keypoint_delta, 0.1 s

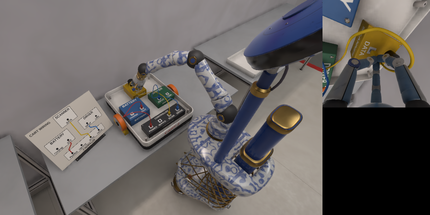R -174 910 975, -29 89 36, -56 -46 69, 0, tips 0 -4 144, 8 4 145, -8 5 145. Base. Camera 1824, 1 76 64, 100 -1 0

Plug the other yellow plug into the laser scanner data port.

R499510501502501499502502499t500499501i495497497m504497498
